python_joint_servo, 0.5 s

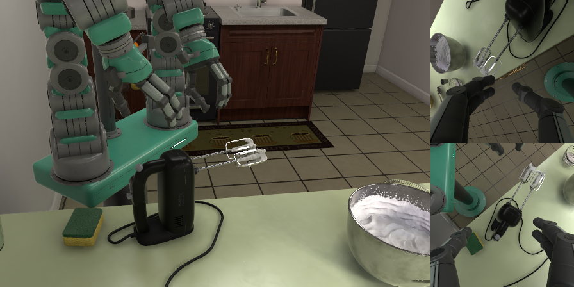R joints 39 3 -1 18 23 36 -36, 446 -358 288, 9 37 -92, 99 3 11, 104, tips 0 -61 146, 12 60 147, -12 60 147. L joints -47 2 -3 22 -10 21 55, 470 -153 248, 44 -11 -89, -90 -9 -43, 29, tips 0 26 146, 12 -20 147, -12 -20 147. Camera 925 -913 612, -45 76 -47, 85 52 3
right.servo_j([0.681, 0.048, -0.017, 0.314, 0.407, 0.630, -0.634])
right.gripper.move(0.104)
right.move_thumb(0.000, -0.061, 0.146)
right.move_index(0.012, 0.060, 0.147)
right.move_middle(-0.012, 0.060, 0.147)
left.servo_j([-0.812, 0.040, -0.051, 0.382, -0.180, 0.369, 0.964])
left.gripper.move(0.029)
left.move_thumb(0.000, 0.026, 0.146)
left.move_index(0.012, -0.020, 0.147)
left.move_middle(-0.012, -0.020, 0.147)

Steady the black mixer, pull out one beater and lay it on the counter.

right.servo_j([0.732, 0.039, -0.027, 0.355, 0.539, 0.579, -0.383])
right.move_thumb(0.000, -0.062, 0.146)
right.move_index(0.012, 0.060, 0.146)
right.move_middle(-0.012, 0.060, 0.146)
left.servo_j([-0.858, 0.025, -0.022, 0.425, -0.276, 0.277, 0.720])
left.gripper.move(0.016)
left.move_thumb(0.000, 0.021, 0.145)
left.move_index(0.012, -0.018, 0.146)
left.move_middle(-0.012, -0.018, 0.146)
